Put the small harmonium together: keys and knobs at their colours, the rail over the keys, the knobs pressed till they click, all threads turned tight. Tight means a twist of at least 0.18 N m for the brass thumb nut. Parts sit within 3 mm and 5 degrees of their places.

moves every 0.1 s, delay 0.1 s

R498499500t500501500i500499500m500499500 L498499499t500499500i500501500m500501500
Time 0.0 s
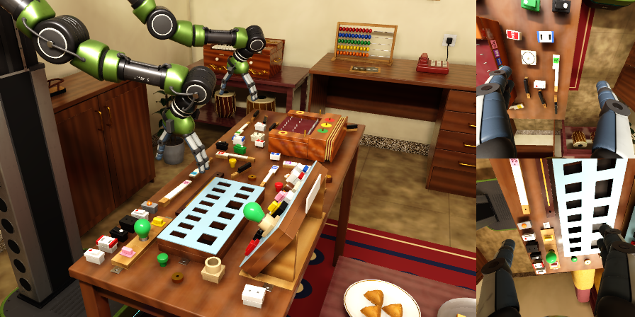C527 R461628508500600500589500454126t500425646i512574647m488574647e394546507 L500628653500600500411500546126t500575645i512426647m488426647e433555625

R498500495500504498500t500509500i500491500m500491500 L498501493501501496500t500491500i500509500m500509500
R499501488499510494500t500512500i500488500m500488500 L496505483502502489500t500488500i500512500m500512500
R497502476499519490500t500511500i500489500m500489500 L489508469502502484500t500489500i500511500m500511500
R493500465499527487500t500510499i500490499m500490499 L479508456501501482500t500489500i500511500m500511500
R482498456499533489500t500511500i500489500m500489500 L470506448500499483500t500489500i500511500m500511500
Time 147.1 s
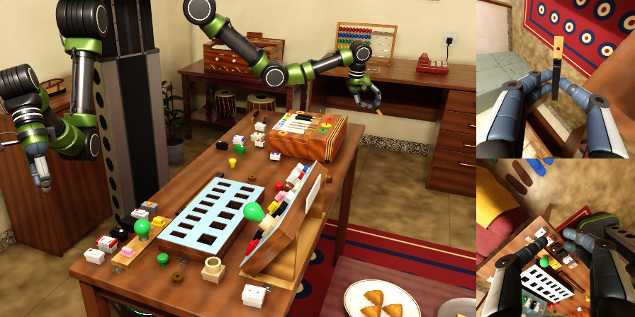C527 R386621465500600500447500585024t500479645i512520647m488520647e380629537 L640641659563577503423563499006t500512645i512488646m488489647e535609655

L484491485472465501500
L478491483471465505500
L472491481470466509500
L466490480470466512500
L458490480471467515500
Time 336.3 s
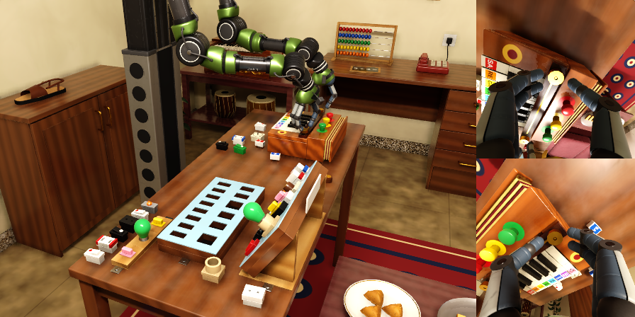C527 R562640605500600500415500447036t500473645i512526647m488527647e461573608 L586641661500600500599500489037t500528646i512473647m488473646e493575706

R472456479 L493455534
R471457478 L493456535501500501500
R473461479 L494460533
R478468482 L495468528
R483475486 L496476521
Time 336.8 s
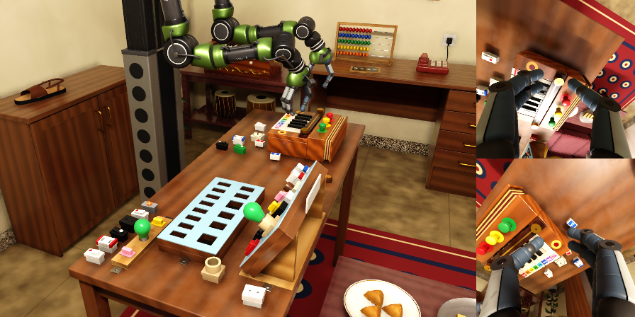C527 R551622597500600500415500447036t500473645i512526647m488527647e452575608 L584622674500600500599500489037t500528646i512473647m488473646e487576710

R490485492 L498485513
R495493497 L498493506500500500500
hold
hold
hold
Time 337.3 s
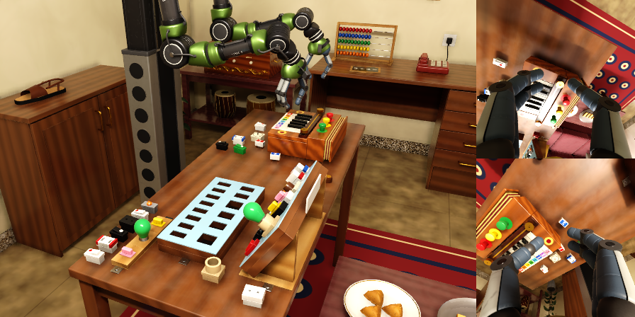C527 R547616593500600500415500447036t500473645i512526647m488527647e450575608 L583616680500600500599500489037t500528646i512473647m488473646e486576711

hold
hold
R500500500 L500500500
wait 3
L499499500
hold
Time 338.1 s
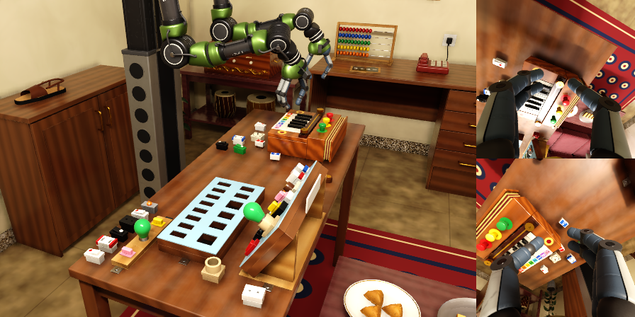C527 R547616593500600500415500447036t500473645i512526647m488527647e450575608 L583616680500600500599500489037t500528646i512473647m488473646e486576711

hold
hold
hold
hold
hold
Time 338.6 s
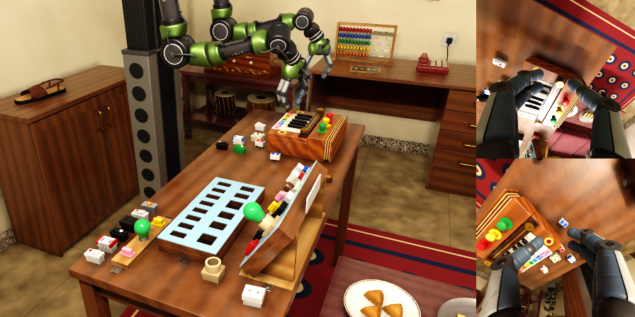C527 R547616593500600500415500447036t500473645i512526647m488527647e450575608 L583616680500600500599500489037t500528646i512473647m488473646e486576711

done
